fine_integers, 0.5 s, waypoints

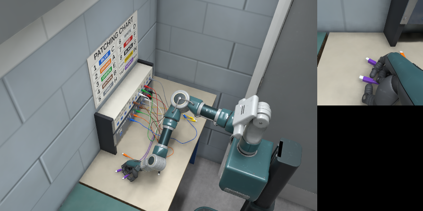R 554 108 -3, 23 43 -87, 89 -45 1, 6, tips 17 32 107, 18 62 108, 7 44 74, -10 40 66, -21 39 59. Base. Camera 146 774 1345, 25 -65 -72, -92 -39 4
55376,10850,-290,-23937,-14729,-6319,626,1741,3178,10657,1786,6248,10765,664,4360,7382,-1004,4037,6579,-2144,3909,5939,0,0,0

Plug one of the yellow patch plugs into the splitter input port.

55028,11137,140,-23940,-14732,-6317,658,1812,3188,10672,1800,6190,10844,662,4368,7400,-1011,4032,6572,-2121,3911,5912,11,-1,2
